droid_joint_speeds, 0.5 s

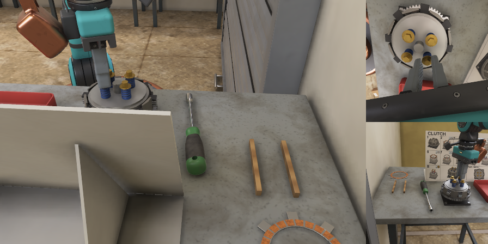R joints -18 -5 110 0 75 90, 576 163 114, 0 0 -100, 95 30 0, 17. Camera 1064 285 391, -79 2 -61, 3 100 0

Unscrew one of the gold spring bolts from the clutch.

[0.01, 0.00, 0.00, 0.01, 0.00, 1.88, 0.85]
